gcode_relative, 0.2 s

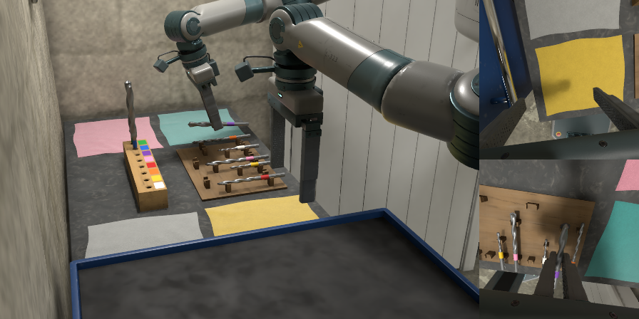R 660 -187 889, -27 -7 -96, 25 -97 0, 12. L 531 263 954, 0 0 -100, 25 -97 0, 128. Camera 656 1120 1378, -4 -91 -41, -100 4 -1

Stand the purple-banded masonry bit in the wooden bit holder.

T1 G91 G1 X16.1 Y8.1 Z17.4 A1.8 B-6.7 C-0.1 S0.0
